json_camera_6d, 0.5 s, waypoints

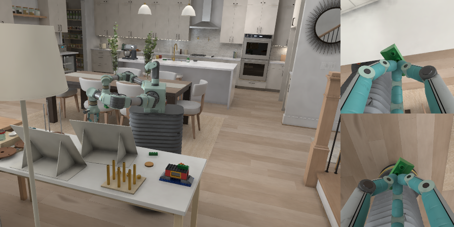R -619 -91 2527, -5 95 30, 83 -12 54, 0, tips 0 -7 147, 6 4 147, -6 4 147. L -577 78 1987, -5 95 30, -100 -3 -6, 0, tips 0 7 147, 7 -5 146, -5 -4 147. Base. Camera 833, 5 -95 -29
{"right": {"position": [-0.619, -0.091, 2.527], "rotation": [-0.550, -0.273, 0.789, 0.834, -0.124, 0.538], "gripper": 0.000, "thumb": [0.000, -0.007, 0.147], "index": [0.006, 0.004, 0.147], "middle": [-0.006, 0.004, 0.147]}, "left": {"position": [-0.577, 0.078, 1.987], "rotation": [0.046, 0.301, -0.953, -0.998, -0.032, -0.058], "gripper": 0.000, "thumb": [0.000, 0.007, 0.147], "index": [0.007, -0.005, 0.146], "middle": [-0.005, -0.004, 0.147]}, "base": [0.000, 0.000, 0.000]}

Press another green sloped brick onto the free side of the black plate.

{"right": {"position": [-0.619, -0.092, 2.527], "rotation": [-0.547, -0.274, 0.791, 0.836, -0.124, 0.535], "gripper": 0.000, "thumb": [0.000, 0.003, 0.142], "index": [-0.006, -0.004, 0.139], "middle": [0.007, -0.004, 0.139]}, "left": {"position": [-0.577, 0.078, 1.986], "rotation": [0.039, 0.297, -0.954, -0.998, -0.034, -0.051], "gripper": 0.000, "thumb": [0.000, -0.003, 0.141], "index": [-0.003, 0.002, 0.140], "middle": [0.006, 0.003, 0.139]}, "base": [-0.104, -0.100, 0.043]}
